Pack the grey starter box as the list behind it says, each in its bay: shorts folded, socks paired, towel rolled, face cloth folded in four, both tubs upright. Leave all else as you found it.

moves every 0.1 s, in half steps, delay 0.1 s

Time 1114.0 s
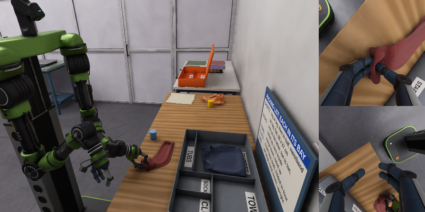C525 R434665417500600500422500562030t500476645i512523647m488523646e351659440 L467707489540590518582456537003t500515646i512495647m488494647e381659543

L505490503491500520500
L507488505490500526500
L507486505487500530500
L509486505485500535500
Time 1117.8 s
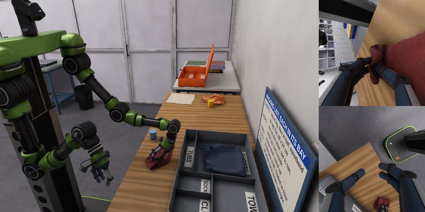C525 R434665417500600500422500562030t500476645i512523647m488523646e351659440 L482703496424556467551583523001t500511644i512493648m488493648e433640533

L496494499t500496498i500501497m500502496
L494494499t500505501i500492499m500492498
L496494499t500507501i500492498m500492498
L496494501t500508502i500492499m500492499
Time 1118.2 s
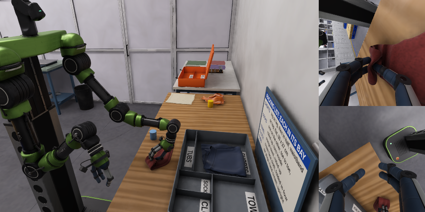C525 R434665417500600500422500562030t500476645i512523647m488523646e351659440 L481702496424556467551583523010t500514645i512487647m488487647e433640533

L496494499t500505501i500496500m500496500
L494494499t500501500m500499500
Li500501500
Lt500497499m500501500
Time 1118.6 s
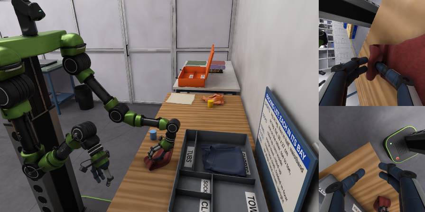C525 R434665417500600500421500562030t500476645i512523647m488523646e351659440 L481701495424556467551583523018t500518645i512483646m488483646e432641533

Lt500494498i500504499m500504499
Lt500493498
Lt500501500i500500501m500500501
Lt500504502i500498501m500498501
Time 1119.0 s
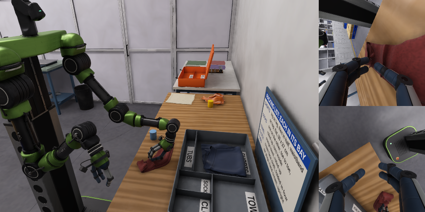C525 R434665417500600500421500562030t500476645i512523647m488523646e351659440 L481701495424556467551583523009t500513644i512486646m488486646e432641533

hold
Lt500502501
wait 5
L502498502
L507498505
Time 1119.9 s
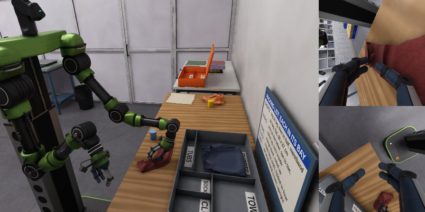C525 R434665417500600500422500562030t500476645i512523647m488523646e351659440 L481701495424555467551583523016t500517646i512484647m488484647e432641533

L511496506502500498500
L515496508
L520496509
L522496511500500498500
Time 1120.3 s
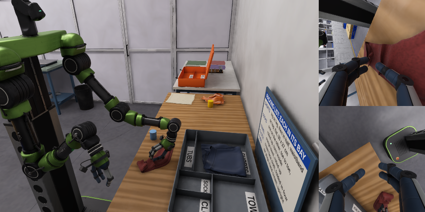C525 R434665417500600500422500562030t500476645i512523647m488523646e351659440 L484701497424556467551583523016t500517646i512484647m488484647e435639533

L520496511501500496500
L522494513
L520494511
L518496509
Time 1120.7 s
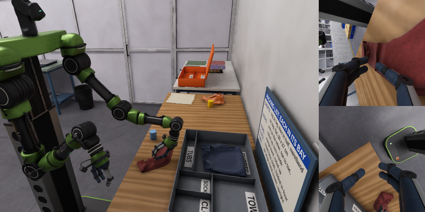C525 R434665417500600500422500562030t500476645i512523647m488523646e351659440 L488700499425558467553582524016t500517646i512484647m488484647e438636533

L515496508
L511496506502500498500
hold
hold
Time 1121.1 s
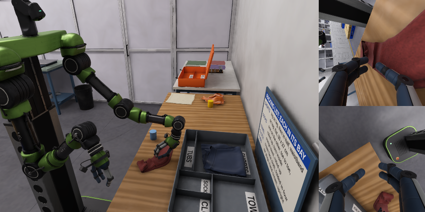C525 R434665417500600500421500562030t500476645i512523647m488523646e351659440 L491700500426558468553581524016t500517646i512484647m488484647e440634533

hold
L495494497501500494500t500504500i500496500m500496500
L491488495504500489500t500512500i500488500m500488500
L485478492507500481500t500515500i500486500m500486500
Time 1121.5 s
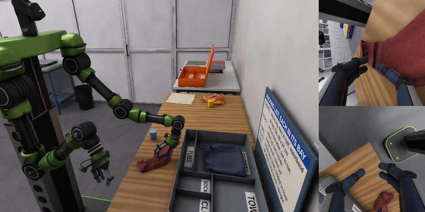C525 R434665417500600500422500562030t500476645i512523647m488523646e351659440 L490699499428561468556579525023t500521646i512481647m488481647e438636533

L480470489510500476500
L475464486513500470500t500506500
L473462484515500465500i500497500m500497500
L469468485516500463500
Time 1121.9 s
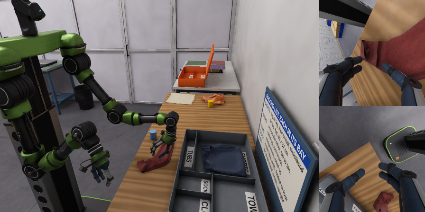C525 R434665417500600500422500562030t500476645i512523647m488523646e351659440 L487694497440576473569566531045t500532646i512470647m488470647e426645532

L467476483517500465500
L465486483517500465500
L463494484515500465500
L461498484515500463500
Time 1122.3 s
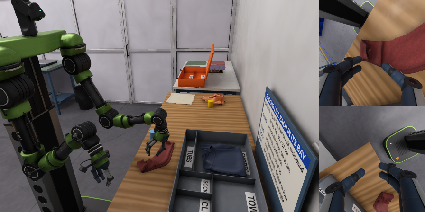C525 R434665417500600500422500562030t500476645i512523647m488523646e351659440 L482691494459589482581545537046t500532646i512469647m488469647e413651532

L459500484516500463500
L459500484516500463500
L459500484516500463500
L459500484517500465500
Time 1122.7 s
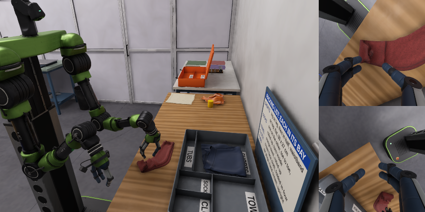C525 R434665417500600500422500562030t500476645i512523647m488523646e351659440 L475691491481598491589521540046t500532646i512469647m488469647e400656534

L461500484517500465500
L461502484516500463500
L461502486515500463500
L461500486515502465500
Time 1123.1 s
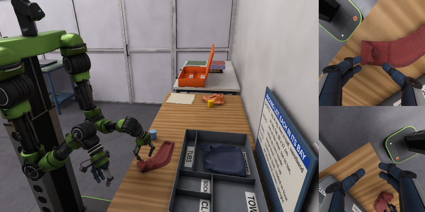C525 R434665417500600500422500562030t500476645i512523647m488523646e351659440 L469692489504600502591496541046t500532646i512469647m488469647e389658537

L466500487513502470500
L472500488510500476500
L481502493507500481500
L489500496
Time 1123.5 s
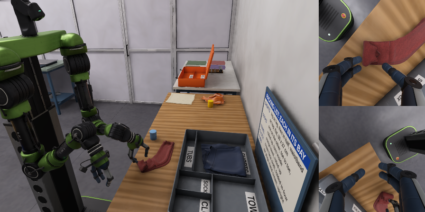C525 R434665417500600500421500562030t500476645i512523647m488523646e351659440 L465692487520598509589478540046t500532646i512469647m488469647e384659540

hold
hold
hold
L496510503t500497499i500502499m500502499
L496522503t500493498i500506499m500506499
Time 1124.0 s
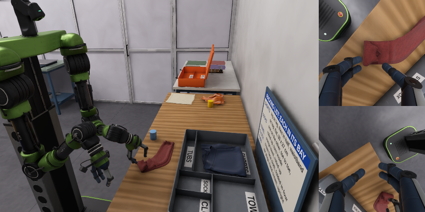C525 R434665417500600500421500562030t500476645i512523647m488523646e351659440 L464692486522597509589476540046t500532646i512469647m488469647e383659541

L495536505t500497499i500502499m500502499
L497542505t500493499i500506499m500506499
L495548505t500502501i500499500m500499500
L495548505t500502501i500499501m500499501
